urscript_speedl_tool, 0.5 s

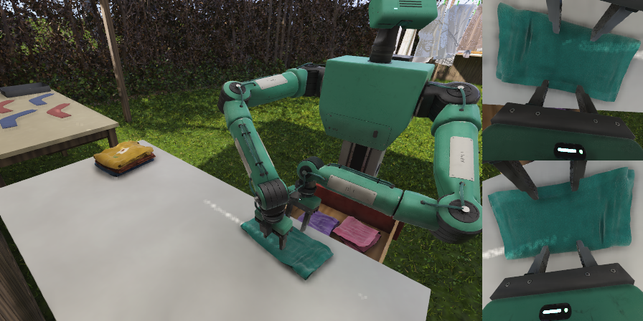R 123 616 574, 14 98 14, 70 1 -72, 56. L 204 612 647, -13 98 -14, -70 0 71, 56. Base. Camera 1461, 1 49 87, 100 -3 0

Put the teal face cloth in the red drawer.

speedl(in_tool([-0.007, -0.001, 0.026, 0.00, 0.00, 0.00]), a=5) # right
rq_move(125) # right
speedl(in_tool([-0.006, 0.002, 0.028, 0.00, 0.00, 0.02]), a=5) # left
rq_move(125) # left
set_base([0.000, 0.000, 0.000])
